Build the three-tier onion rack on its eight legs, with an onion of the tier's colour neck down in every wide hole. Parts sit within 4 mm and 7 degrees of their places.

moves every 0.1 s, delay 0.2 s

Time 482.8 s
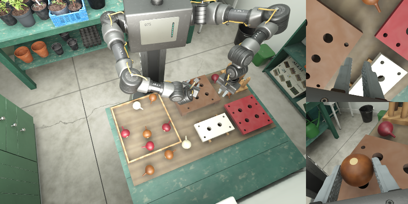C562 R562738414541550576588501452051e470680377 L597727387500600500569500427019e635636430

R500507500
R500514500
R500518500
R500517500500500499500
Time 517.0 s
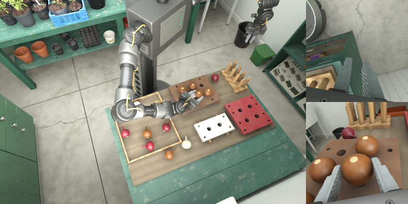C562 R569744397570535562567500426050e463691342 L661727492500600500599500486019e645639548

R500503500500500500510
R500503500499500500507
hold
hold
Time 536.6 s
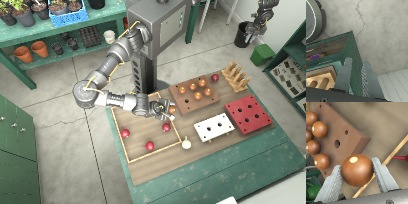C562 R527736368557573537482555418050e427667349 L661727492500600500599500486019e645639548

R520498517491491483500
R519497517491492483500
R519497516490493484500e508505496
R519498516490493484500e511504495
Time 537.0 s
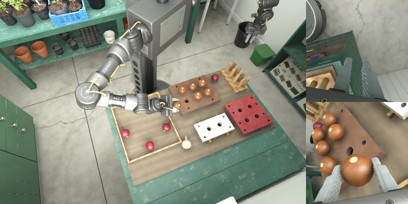C562 R535736375568563537505546411050e428669349 L661727492500600500599500486019e645639548

R519498516489493483500
R519498516489494483500
R519499516489494483500
R519500516489495484500e514518495
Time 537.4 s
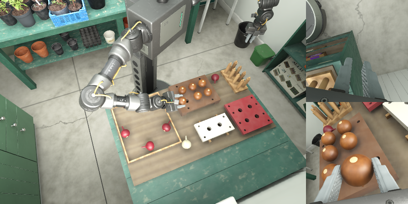C562 R542735381578552536523530407050e432671347 L661727492500600500599500486019e645639548

R516504514490496486500
R513506513492497488500
R509506509494498492500
R506505505496498495500
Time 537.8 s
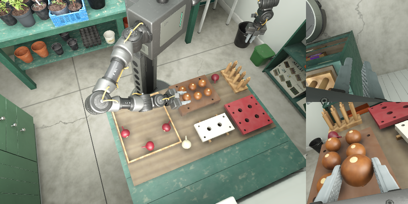C562 R550735387585539535534510406050e438678345 L661727492500600500599500486019e645639548

R503503502498499497500
R501501501
hold
hold
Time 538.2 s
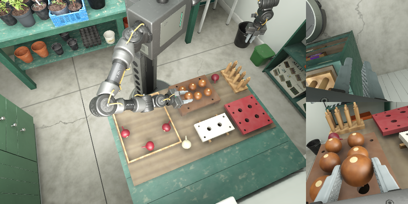C562 R553737390587534535537501407050e442682344 L661727492500600500599500486019e645639548

hold
R499507500500500501500
R499514500499500501500
R499518500
R499518501
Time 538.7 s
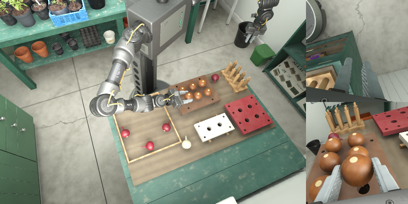C562 R553738390587534535537501407050e442682344 L661727492500600500599500486019e645639548

R499515500
R499510500
R500505500
R500503501499500500510
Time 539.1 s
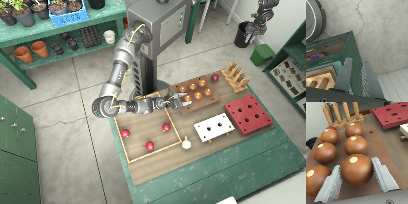C562 R552745390587535535537500407050e444686344 L661727492500600500599500486019e645639548

R500501500500500500507
R500501500
hold
hold
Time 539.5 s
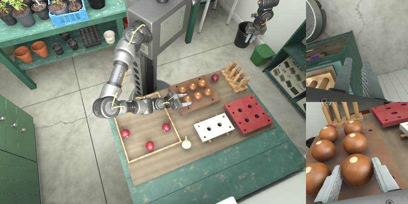C562 R552746390587535534537499407050e444687344 L661727492500600500599500486019e645639548

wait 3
R499495500 L497499497
R497490499 L492499492
R494480497501500502500 L485497483
R492473495502501503500 L478497475
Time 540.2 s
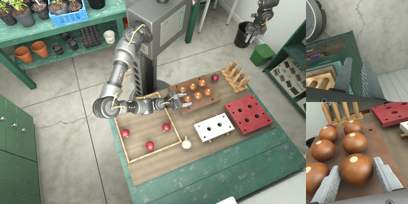C562 R552746390587535535537500407057e444687344 L660726491500600500599500486019e645639548

R492470492505502506500 L471497467
R492474491508502508500 L466498461e500491462
R495482489511503511500 L463499458e498490457
R498490488512504513511 L462500457500501500500
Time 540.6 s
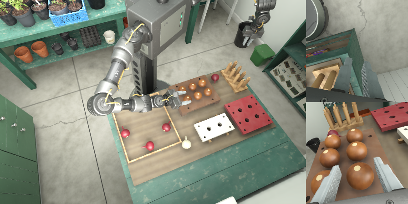C562 R550737388586537534535504407057e438680345 L653726482500600500599500487019e646638540

R500497489513505514500e505486497 L463501457
R501500489513505515500 L464501458
R501502490513505515500 L468502464
R501502489512506515500 L473502470
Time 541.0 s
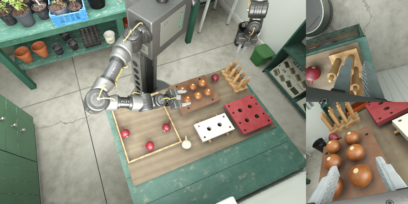C562 R548732384582544536530522407064e436674346 L640725468501600500599499486019e644634522

R501501490512507515500 L481503479
R501501490512507515500 L488502487
R501501491512507515500 L495501494
R501501490511507516500
